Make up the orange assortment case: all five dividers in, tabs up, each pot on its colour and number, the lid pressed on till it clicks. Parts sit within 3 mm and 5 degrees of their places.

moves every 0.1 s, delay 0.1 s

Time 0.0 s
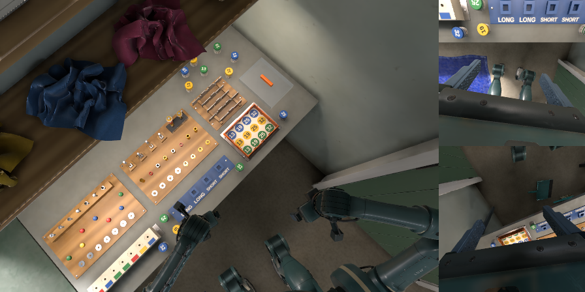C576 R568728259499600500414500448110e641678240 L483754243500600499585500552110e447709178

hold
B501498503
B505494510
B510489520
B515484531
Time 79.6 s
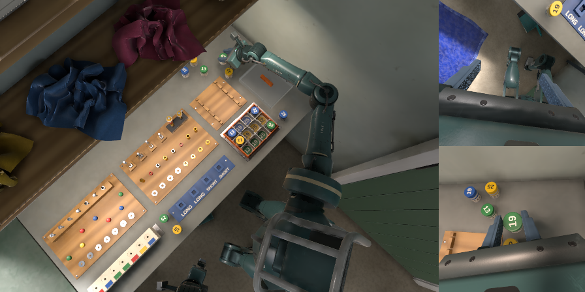C576 R503783415435571528538499592035e597732350 L478754200501600500539500592110e468712127

R519499435500460501500
R521500435500459501500
R522501436500459500500
R522500436499459500500
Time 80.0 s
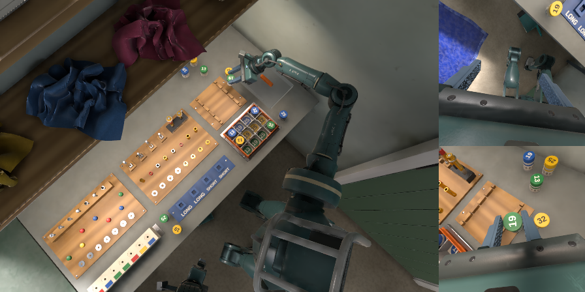C576 R512783388430571487481499598035e607726346 L478754200501600500539500592110e468712127

R524500436499459500500e508499497
R525500436500459500500
R526500437500459500500
R527501437499459500500
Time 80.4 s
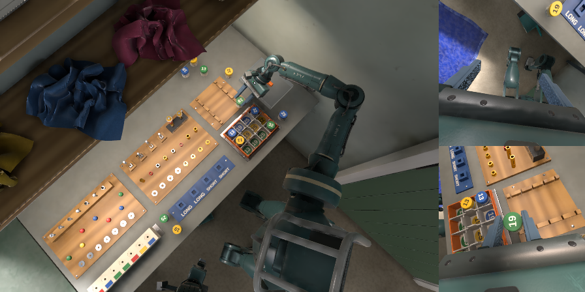C576 R522783361449571451430499571035e610725345 L478754200501600500539500592110e468712127

R527501439499460500500
R526500444500462500500
R523500451500466500500
R518500462500473500500
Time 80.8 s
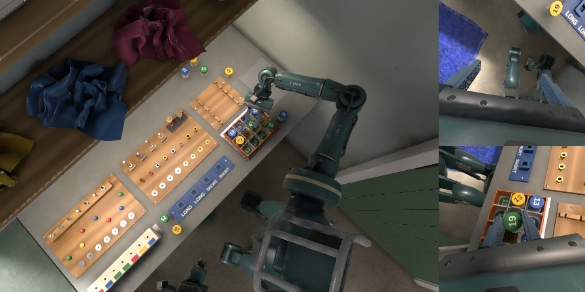C576 R533783337483571432403499523035e609725345 L478754200501600500539500592110e468712127

R512501475499482500500
R506500487499490500500
R502500495
hold
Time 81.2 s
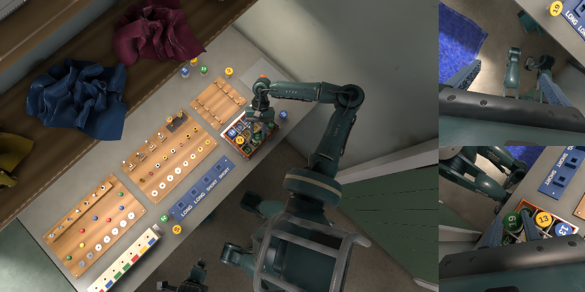C576 R538783327500571429400499500035e608725346 L478754200501600500539500592110e468712127

R500500500
hold
R500504500
R500511500
R500520500
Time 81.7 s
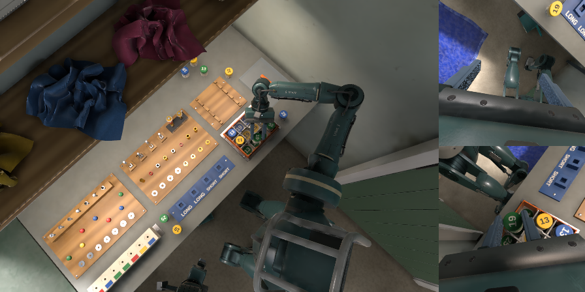C576 R538784327500571429400499500035e608726346 L478754200501600500539500592110e468712127

R500527500
R500526500
R500519500
R501510500
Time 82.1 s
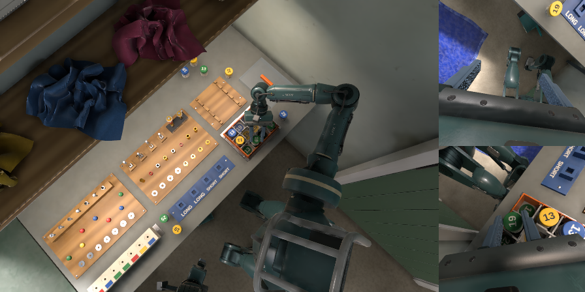C576 R538795327500571429400499500035e605727347 L478754200501600500539500592110e468712127

R500504500
hold
hold
R500500500500500500510
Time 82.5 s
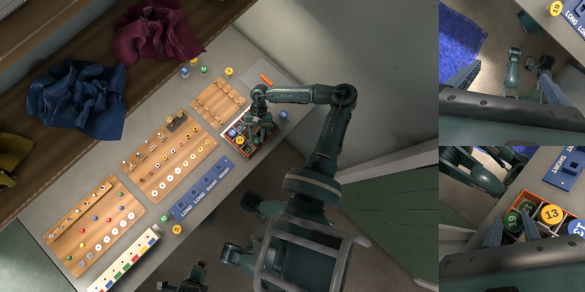C576 R538796327500571429400499500035e605728347 L478754200501600500539500592110e468712127

R500500500501500500509
hold
R500500500500500500500
R500494500
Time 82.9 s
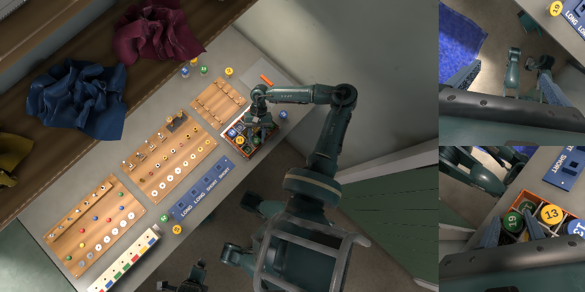C576 R538796327500571430400499500044e605728347 L478754200501600500539500592110e468712127

R500483500
R493477492501502500508
R480482479501505500500
R469491467502508500500
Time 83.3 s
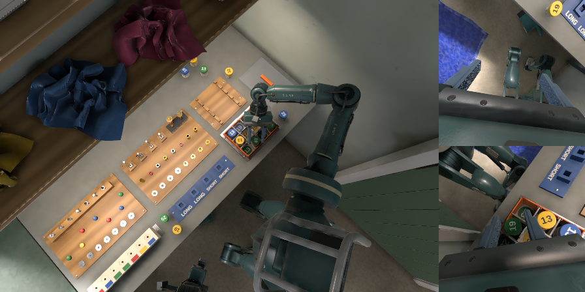C576 R534789323497572430400499503052e606727347 L478754200501600500539500592110e468712127

R462497460502510500500
R459500456503511500500
R458501456503511500500
R458501456503511500500
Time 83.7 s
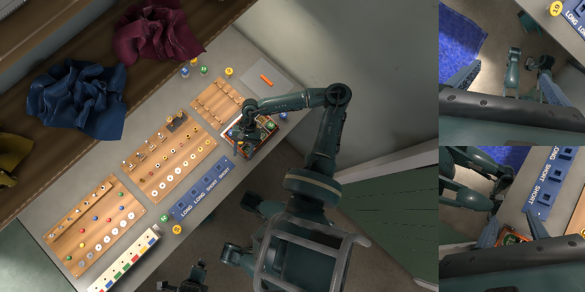C576 R517788305488575435402499518052e598732350 L478754200501600500539500592110e468712127

R458501456503511500500e462518509
R458501456502511500500
R458501456502511499500
R459502456503512499500
